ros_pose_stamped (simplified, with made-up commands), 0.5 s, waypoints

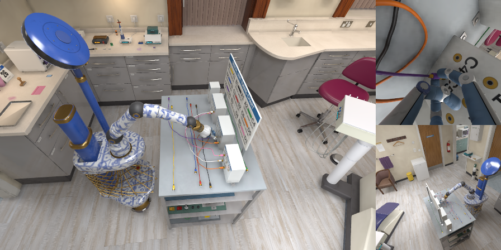R 750 -34 945, 70 4 -71, 71 6 70, 17, tips 0 28 102, 11 0 144, -11 -1 145. Base. Camera 489 -797 1968, 6 65 -75, 100 -7 2
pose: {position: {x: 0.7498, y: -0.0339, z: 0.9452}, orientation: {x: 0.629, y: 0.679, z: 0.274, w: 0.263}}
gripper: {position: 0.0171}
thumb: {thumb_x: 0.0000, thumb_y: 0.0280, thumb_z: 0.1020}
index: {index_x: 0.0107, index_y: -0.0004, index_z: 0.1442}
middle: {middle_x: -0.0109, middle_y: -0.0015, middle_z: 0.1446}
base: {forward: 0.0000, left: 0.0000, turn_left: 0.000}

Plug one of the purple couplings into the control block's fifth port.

pose: {position: {x: 0.7581, y: -0.0334, z: 0.9461}, orientation: {x: 0.629, y: 0.678, z: 0.275, w: 0.264}}
gripper: {position: 0.0029}
index: {index_x: -0.0062, index_y: -0.0016, index_z: 0.1353}
middle: {middle_x: 0.0070, middle_y: -0.0015, middle_z: 0.1356}
base: {forward: -0.0001, left: 0.0000, turn_left: 0.000}
